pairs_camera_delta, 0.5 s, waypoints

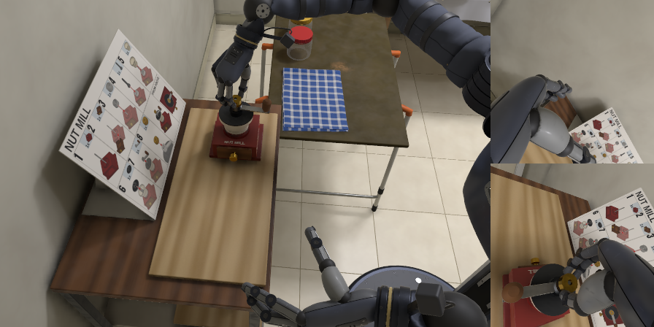R -25 -164 1022, 1 60 80, -68 59 -43, 22, tips 14 27 124, 24 64 125, 6 65 125, -10 40 59, -21 39 53. L 51 140 569, -60 -58 56, 75 -65 13, 96, tips 15 12 123, 21 -106 124, 4 -106 125, -13 -107 122, -28 -104 102. Base. Camera 900, -1 -61 -80

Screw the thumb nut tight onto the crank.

R: position x=+0 y=+0 z=-1 rotation rx=+0.2 ry=+28.2 rz=+37.7 grip=-15 thumb thumb_x=+4 thumb_y=+19 thumb_z=-5 index index_x=-1 index_y=-6 index_z=-2 middle middle_x=+0 middle_y=-10 middle_z=-4 ring ring_x=+0 ring_y=+1 ring_z=-3 little little_x=+0 little_y=+1 little_z=-2 | L: position x=+0 y=+1 z=+0 | base forward=+0 left=+0 turn_left=+0.0
